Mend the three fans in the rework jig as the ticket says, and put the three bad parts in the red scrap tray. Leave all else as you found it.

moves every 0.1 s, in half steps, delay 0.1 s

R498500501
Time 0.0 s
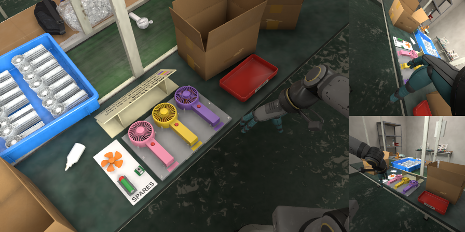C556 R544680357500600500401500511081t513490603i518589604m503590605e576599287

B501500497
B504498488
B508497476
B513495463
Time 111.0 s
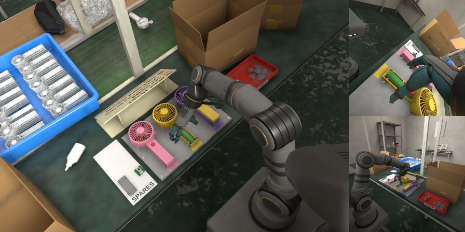C556 R489716380500600500425500434081t513489603i518589604m503589605e542642336

R517460522t500513501i500489501m500488500
R541464550i500488500m500488500
R562478577t500508500i500490499m500488500
R578492595t500504499i500490500m500495500
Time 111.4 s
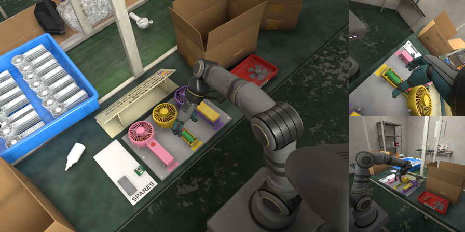C556 R492711384500600500425500434064t513501605i518577606m503577605e543642337

R575498592t500502498i500495500m500495500
R561500575t500500499i500499500m500499500
R544502553t500511499i500492499m500494499
R524500528t500503500i500499500m500498500
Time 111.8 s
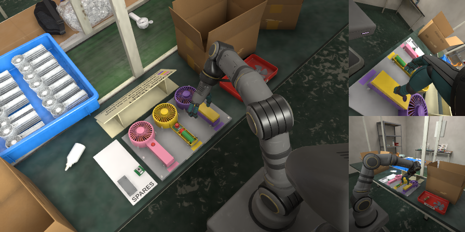C556 R505710399500600500425500434051t513506604i518569605m503570605e541645345

R510500512t500507500i500496500m500498500
Rt500500501i500503500
Ri500502500
Rt500499500
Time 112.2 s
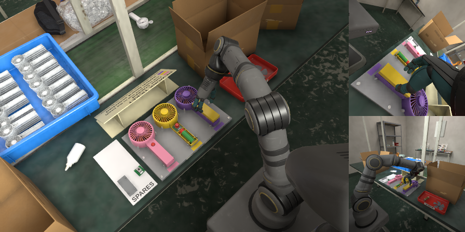C556 R508711403500600500425500434042t513512605i518566605m503567605e541646348

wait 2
R498514501
R498530501
R500540500
R501536502
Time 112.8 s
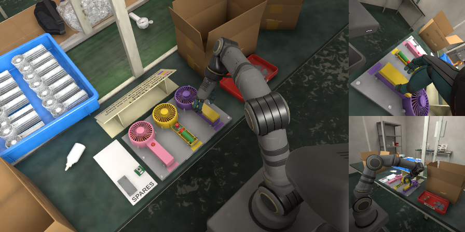C556 R508713403500600500425500434044t513511605i518568605m503567605e540647348

R501522502
hold
hold
hold
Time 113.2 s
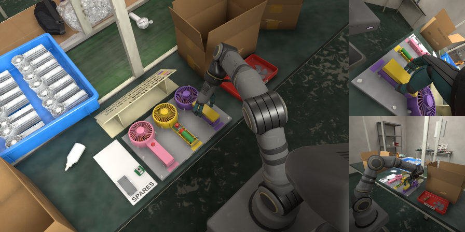C556 R508717403500600500425500434044t513511604i518568605m503567605e540647349

Rt500503500i500497500m500498500
Rt500505500i500495500m500495500
Rt500505500
Rt500505500i500495500m500495500
Rt500504500i500495500m500495500
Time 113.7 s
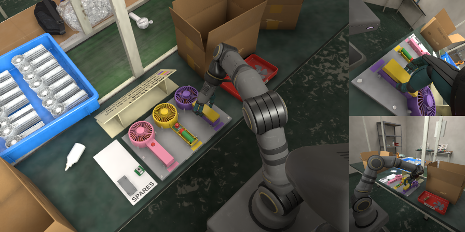C556 R508717403500600500425500434035t513515605i518563605m503563605e540647349

Rt500504500m500495500
Rt499500500i501500500m500501500
Rt500506499i500497500m500499500
Rt501512498i500494499m500498499
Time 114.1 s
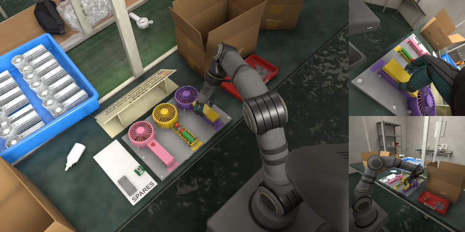C556 R508717403500600500425500434032t513516605i518561605m503561605e540647349

R500500500t501516496i499491498m500495498
hold
Rt501515496i500489497m500493498
hold
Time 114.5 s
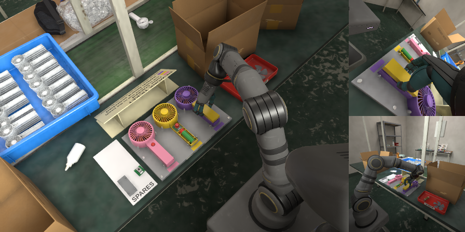C556 R508717403500600500425500434029t513519604i517560605m503561605e540647349

Rt501515497
Ri499490498
hold
R500498500
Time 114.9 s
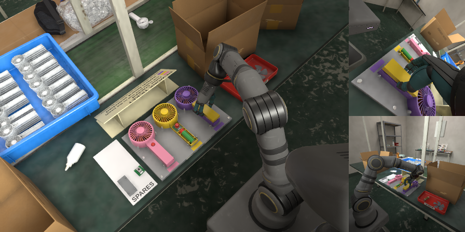C556 R508717403500600500425500434029t513518604i518559605m503560605e540647349

R499488498
R494476494
R476474478
R453478458
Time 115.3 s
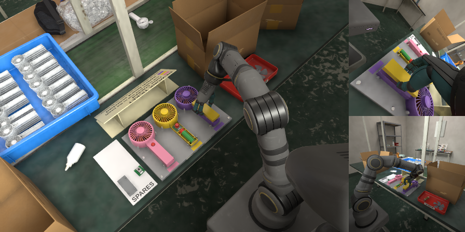C556 R507715402500600500425500434029t513518605i517559605m503560605e540647349

R435488439
R425494429
R423502428
R429510434
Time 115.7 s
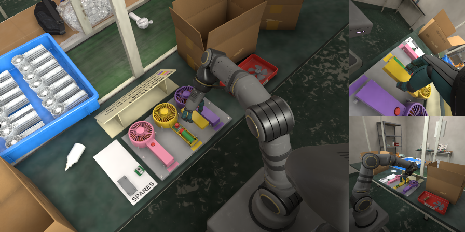C556 R496713392500600500425500434029t513518605i517559605m503560605e541644343

R449520451
R470528472
R488522489
hold
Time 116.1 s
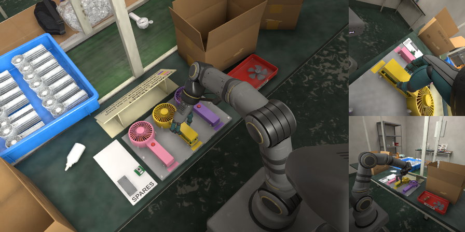C556 R487717384500600500425500434029t513518605i517559605m503560605e540643339

hold
hold
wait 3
R500510500500502500500
R500522500
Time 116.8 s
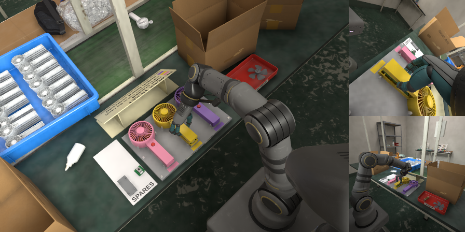C556 R487717383500600500425500434029t513518605i517559605m503560605e540643339

R500526500
R501522502
hold
R500506500
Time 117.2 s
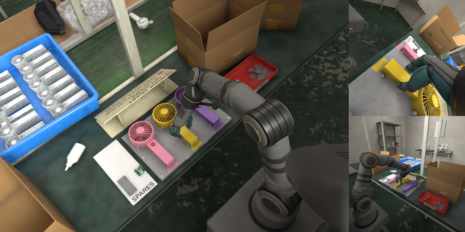C556 R487721384500600500424500434029t513518605i517559605m503560605e539644340

hold
hold
R500502500t501508499i500495499m500498500
R500500500t500501500i500501500m500500501
Rt500499500m500501500
